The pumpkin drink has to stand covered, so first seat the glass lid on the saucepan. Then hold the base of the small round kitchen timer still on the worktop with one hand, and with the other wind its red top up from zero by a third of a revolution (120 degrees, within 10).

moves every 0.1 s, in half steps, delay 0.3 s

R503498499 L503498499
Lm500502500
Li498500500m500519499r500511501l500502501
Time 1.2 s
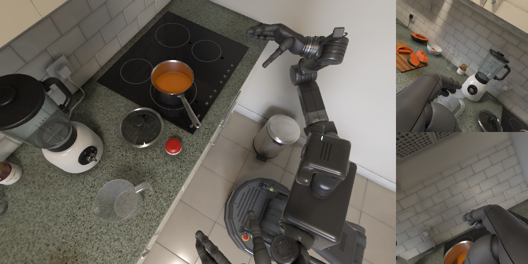C565 R553615376411533468459473587096t515488623i521606624m504606625r487607622l472604602e628673405 L521614250467538586594504534096t515512623i521394624m504394625r487393622l472396602e582647159

Li496500500m500544485r500542494l502524507
Li495500500m502556462r502564467l506554496
Lm502543456r503553448l507562468
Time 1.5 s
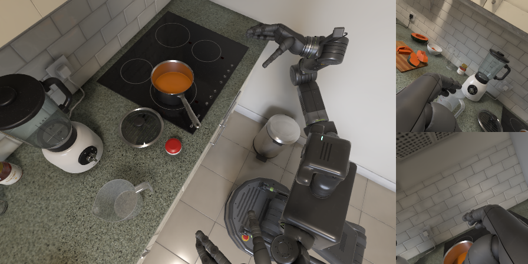C565 R553615376411533468459473587096t515488623i521606624m504606625r487607622l472604602e628673405 L521614250467538586594504534096t515512623i521394624m504395625r487393622l472396602e582647159

Li498500500m502519467r502525453l504539454
Lr501504475l502513462
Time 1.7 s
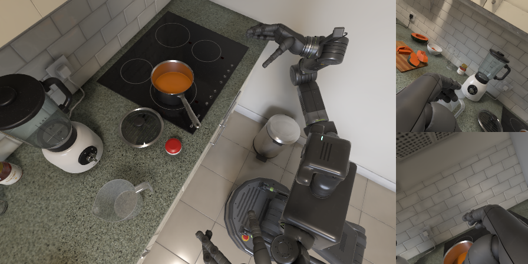C565 R553615376411533468459473587096t515488623i521606624m504606625r487607622l472604602e628673405 L521614250467538586594504534087t515512623i518395624m504426618r487421621l473409608e582647159

Lm500501494l500499483
Lm500500496r500499497l501500495
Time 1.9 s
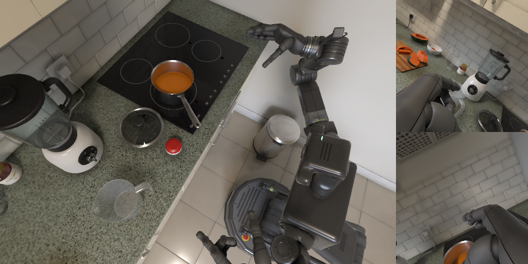C565 R553615376411533468459473587096t515488623i521606624m504606625r487607622l472604602e628673405 L521614250467538586594504534072t515512623i516396624m506455586r490460582l478458588e582647159

Rm500498500 Lr500500498
Ri498500500m500481499r500489501l500498501 Ll501500499
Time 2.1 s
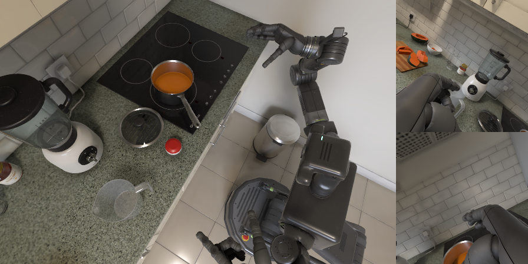C565 R553615376411533468459473587096t515488623i521606624m504606625r487607622l472604602e628673405 L521614250467538586594504535072t515512623i516395624m506456578r490460568l478461563e582647159

Ri496500500m500456485r500458494l502476507 Ll500500499
Ri495500500m502444462r502436467l506446496
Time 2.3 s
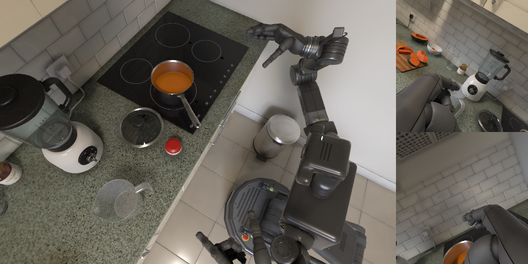C565 R553615376411533468459473587096t515488623i521606624m504606625r487607622l472604602e628673405 L521614250467538586594504535072t515512623i516395624m506456576r490460567l479461561e582647159

Rm502457456r503448447l507438468
Ri498500500m502481467r502476454l504461454
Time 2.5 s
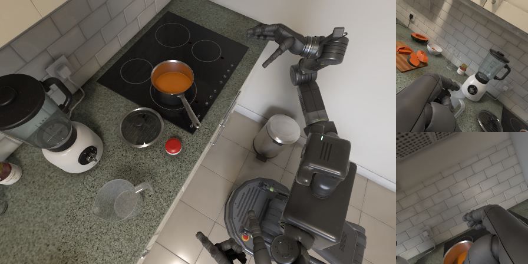C565 R553615376411533468459473587096t515488623i520606624m504595625r487600622l472603603e628673405 L521614250467538586594504534072t515512623i516395624m506456575r490460566l479461560e582647159

Rr501496475l502487462
Rm500499493r500500493l500501484
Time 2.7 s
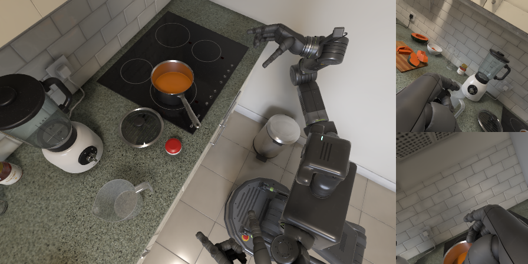C565 R553615376411533468459473587076t515488623i517605624m505554601r488552604l476565606e628673405 L521614250467538586594504534072t515512623i516395624m506456575r490460566l479461560e582647159

Ri499499500m500500496r500500496l501500495
R497500496t500506501i499494501l501500497
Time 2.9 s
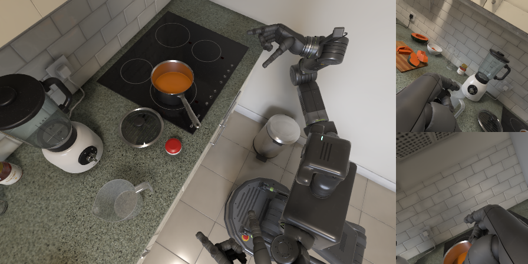C565 R553615376411533468459473587071t515488623i516604624m506544580r490540571l478538570e628673405 L521614250467538586594504534072t515512623i516395624m506456575r490460566l478461560e582647159

R489504494501500498500t500511501i500489501
R472514488500500496500t500512501i500486501l500500499
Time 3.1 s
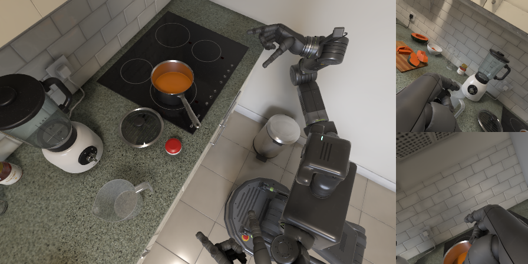C565 R553615376411533468459473587072t515488623i516605624m506544576r490540568l478539562e628673405 L521614250467538586594504534072t515512623i516395624m506456575r490460566l478461560e582647159

R456522484499500493500t500508500i500494500
R438532477499500488500t500506500i500495500
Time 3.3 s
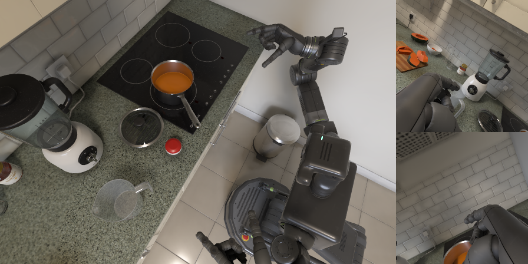C565 R553615376411534468459473587066t515491624i515601625m506544575r490540566l479539560e628673405 L521614250467538586594504534072t515512623i516395624m506456575r490460566l478461560e582647159

R423538474500500487500t500504500i500496500m500500499
R415544469501500485500t500512501i500487501m500500497r500500498l500500498
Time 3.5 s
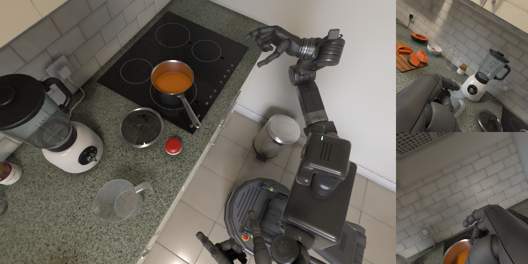C565 R550617375412535468458474587054t515499624i515592625m506544575r490540566l479539560e627673404 L521614250467538586594504534072t515512623i516395624m506456575r490460566l478461560e582647159

R410548469499498484500t500501500i500499500m500499500r500500501l501500500
R411548467499498484500i500503500m500500501r500500501
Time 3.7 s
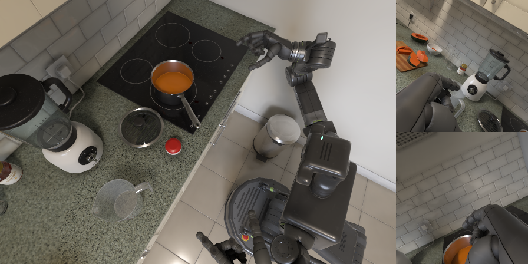C565 R543621373414539468457476587050t515502624i515591625m506544575r490540566l479539560e623673404 L521614250467538586594504534072t515512623i516395624m506456575r490460566l478461560e582647159

R408548468499500484500l500500501
R408548468501500485500
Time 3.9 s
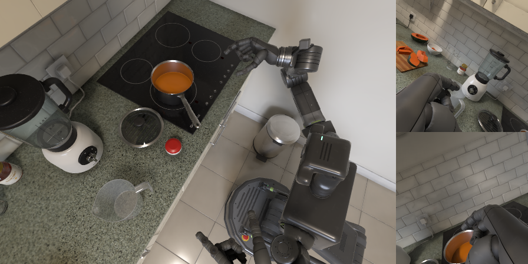C565 R534626370416544468456478587041t515507625i515584626m506544573r490540565l478539559e617673402 L521614250467538586594504535072t515512623i516395624m506456575r490460566l478461560e582647159

R408548468500500487500
R408548468498500486500
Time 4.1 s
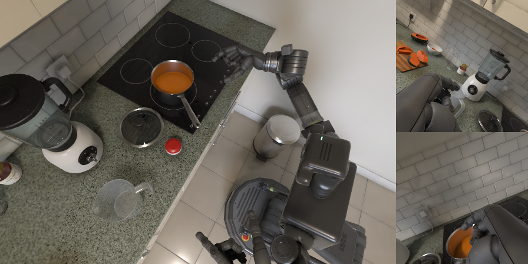C565 R524631367419549467454481587045t515505624i515588626m506543574r490540566l479539560e611673400 L521614250467538586594504535072t515512623i516395624m506456575r490460566l478461560e582647159

R410548469499500484500
R410546469499500484500
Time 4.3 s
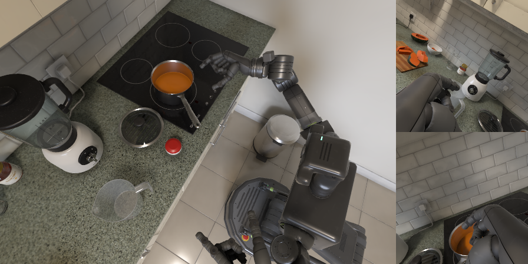C565 R515636363422553467453484587047t515504624i515589626m506544575r490540566l478539560e605673397 L521614250467538586594504535072t515512623i516395624m506456575r490460566l478461560e582647159

R412546470500500487500
R410546469500500487500
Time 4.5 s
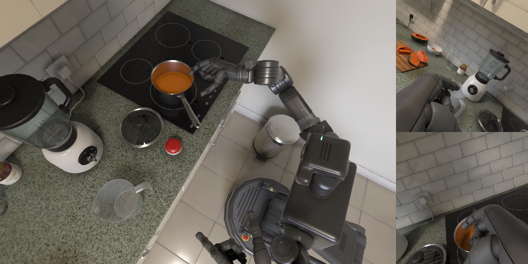C565 R505642360425557467452487587048t515504624i515589625m506544575r490540566l478539560e598673393 L521614250467538586594504535072t515512623i516395624m506456575r490460566l478461560e582647159

R410548469501500485500
R410546469499500484500
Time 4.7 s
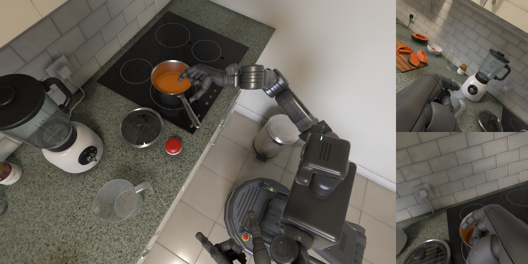C565 R496647357428561467451490587048t515504624i515589625m506544575r490540566l478539560e592672389 L521614250467538586594504535072t515512623i516395624m506456575r490460566l478461560e582647159

R414546471498500486500
R421542475500500487500
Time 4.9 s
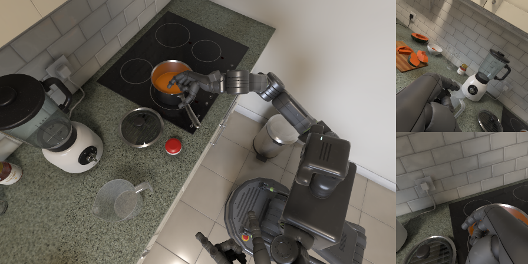C565 R487652354432565467450492587048t515504624i515589625m506544575r490540566l478539560e586672383 L521614249467538586594504535072t515512623i516395624m506456575r490460566l478461560e582647159

R433534477501500489500
R452524484499500493500
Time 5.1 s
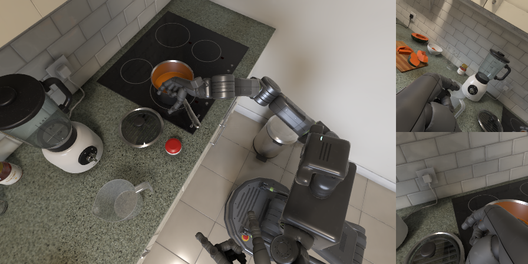C565 R477657351436569466450496586048t515504624i515589625m506544575r490540566l478539560e581671377 L521614249467538586594504535072t515512623i516395624m506456575r490460566l478461560e582647159

R470514489498500495500
R486506497
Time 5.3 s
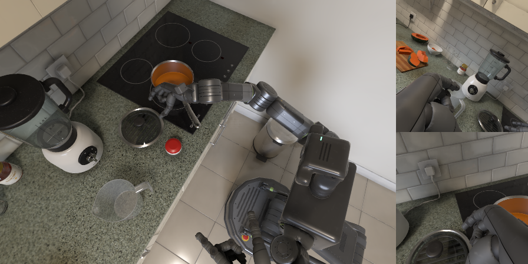C565 R469662348440572466450498586048t515504624i515589625m506544575r490540566l478539560e575670370 L521614249467538586594504535072t515512623i516395624m506456575r490460566l478461560e582647159

R496500498
hold
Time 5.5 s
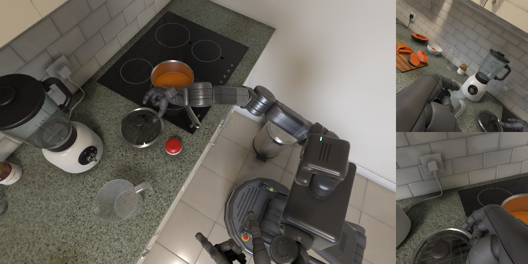C565 R465665346442574466449500586048t515504624i515589625m506544575r490540566l478539560e572669364 L521614249467538586594504535072t515512623i516395624m506456575r490460566l478461560e582647159

R502498501
hold
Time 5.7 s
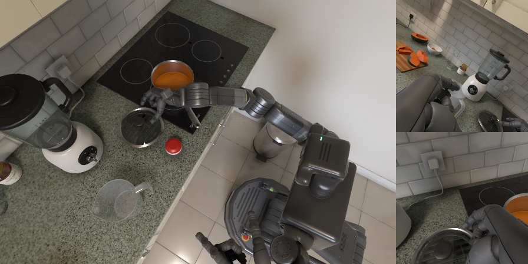C565 R463665346442574466449500586048t515504624i515589625m506544575r490540566l478539560e571669361 L521614249467538586594504535072t515512623i516395624m506456575r490460566l478461560e582647159

hold
hold
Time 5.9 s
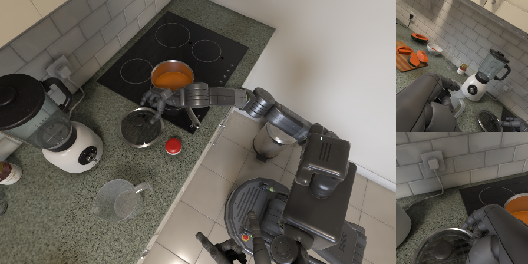C565 R463666346442574466449500586048t515504624i515589625m506544575r490540566l478539560e571669361 L521614250467538586594504534072t515512623i516395624m506456575r490460566l478461560e582647159

hold
R505496503
R505494503
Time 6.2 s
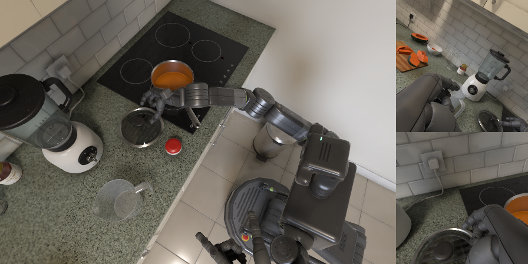C565 R463666346442574466449500586048t515504624i515589625m506544575r490540566l478539560e571669361 L521614249467538586594504534072t515512623i516395624m506456575r490460566l478461560e582647159

hold
hold
hold
